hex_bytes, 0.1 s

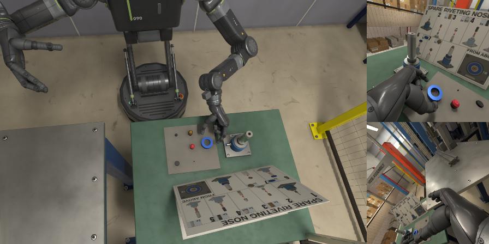R -316 525 345, 95 24 -19, -23 13 -97, 96, tips 15 -12 123, 21 106 124, 4 106 125, -13 107 122, -28 104 102. L 178 869 267, -35 70 -62, -87 1 50, 39, tips 15 -10 125, 15 -84 126, 7 -44 74, -10 -40 66, -21 -39 59. Base. Camera 911, 7 93 35, 100 -7 0

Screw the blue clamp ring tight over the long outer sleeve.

8008008008008008000008008008008008008008008008008008008008008008007FA80185A800800800974800800800800800800800800800800800800800800800800800800
